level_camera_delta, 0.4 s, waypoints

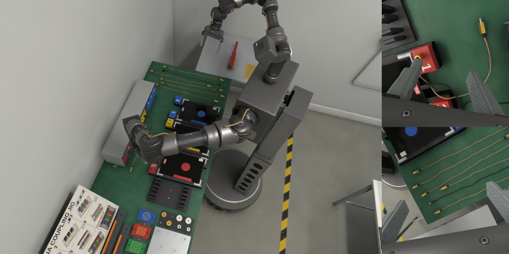R 173 1111 1248, -17 94 -30, -87 0 50, 110. L -211 1344 586, 8 98 -20, -68 20 71, 63. Base. Camera 1475, 4 86 51, 100 -5 0

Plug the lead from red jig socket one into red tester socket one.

R499500500 L455548486494449526500 B500500500
